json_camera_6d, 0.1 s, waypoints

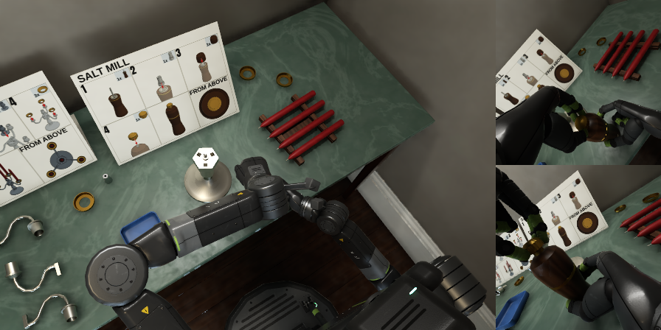R 19 93 1052, -94 27 19, -18 -90 40, 38, tips 15 20 124, 22 72 125, 6 74 125, -10 43 56, -22 42 51. L 23 48 948, -6 41 91, 21 90 -39, 18, tips 14 -30 124, 24 -63 126, 6 -62 125, -10 -41 57, -21 -41 52. Base. Camera 1055, 6 -41 -91
{"right": {"position": [0.019, 0.093, 1.052], "rotation": [-0.281, -0.344, -0.896, -0.176, -0.899, 0.400], "gripper": 0.038, "thumb": [0.015, 0.020, 0.124], "index": [0.022, 0.072, 0.125], "middle": [0.006, 0.074, 0.125], "ring": [-0.010, 0.043, 0.056], "little": [-0.022, 0.042, 0.051]}, "left": {"position": [0.023, 0.048, 0.948], "rotation": [0.976, -0.168, 0.138, 0.210, 0.895, -0.394], "gripper": 0.018, "thumb": [0.014, -0.030, 0.124], "index": [0.024, -0.063, 0.126], "middle": [0.006, -0.062, 0.125], "ring": [-0.010, -0.041, 0.057], "little": [-0.021, -0.041, 0.052]}, "base": [0.000, 0.000, 0.000]}

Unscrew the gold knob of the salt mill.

{"right": {"position": [0.019, 0.093, 1.052], "rotation": [-0.288, -0.344, -0.894, -0.175, -0.899, 0.402], "gripper": 0.024, "thumb": [0.017, 0.055, 0.113], "index": [0.021, 0.053, 0.120], "middle": [0.005, 0.057, 0.119], "ring": [-0.010, 0.042, 0.056], "little": [-0.022, 0.042, 0.051]}, "left": {"position": [0.024, 0.047, 0.949], "rotation": [0.574, -0.728, 0.375, 0.816, 0.545, -0.192], "gripper": 0.003, "thumb": [0.018, -0.053, 0.115], "index": [0.022, -0.050, 0.121], "middle": [0.006, -0.052, 0.120], "ring": [-0.010, -0.041, 0.057], "little": [-0.021, -0.041, 0.052]}, "base": [0.000, 0.000, 0.000]}
